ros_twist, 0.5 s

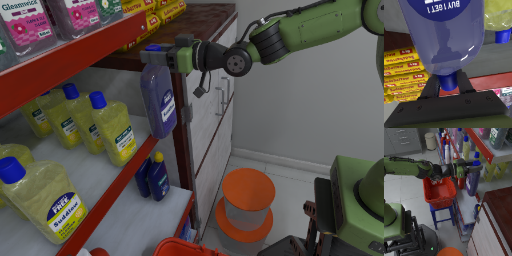R 8 -620 615, 0 -100 -1, 100 0 0, 40. Camera 502 -309 816, -72 -32 -61, -35 93 -7

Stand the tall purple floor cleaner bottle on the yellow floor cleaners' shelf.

twist: {linear: {x: 0.000, y: -0.142, z: -0.001}, angular: {x: 0.00, y: 0.00, z: 0.00}}
gripper: {position: 0.030}
